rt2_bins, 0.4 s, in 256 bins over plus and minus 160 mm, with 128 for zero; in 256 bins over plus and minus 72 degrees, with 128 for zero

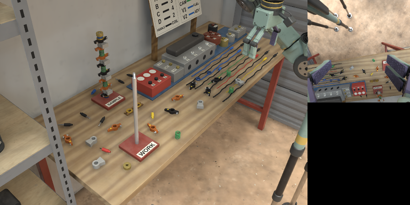R 270 322 1177, 0 0 -100, 0 100 0, 120. Base. Camera -232 1190 1674, 62 -50 -61, -63 -78 0

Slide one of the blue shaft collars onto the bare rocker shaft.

0 165 104 98 129 133 100 94 128 128 128
